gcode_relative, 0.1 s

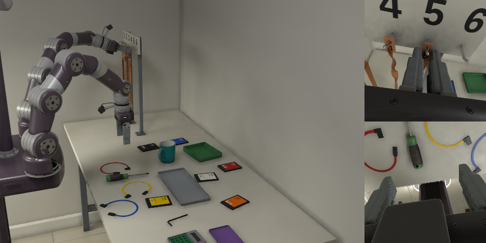R 413 -26 221, 0 0 -100, 0 -100 0, 94. L 602 536 488, 94 1 -34, 1 -100 -1, 12. Base. Camera -11 -1696 923, 36 87 -34, 92 -38 1

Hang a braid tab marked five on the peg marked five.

T2 G91 G1 X0.0 Y0.3 Z-0.3 A0.0 B0.0 C0.0 S22.4
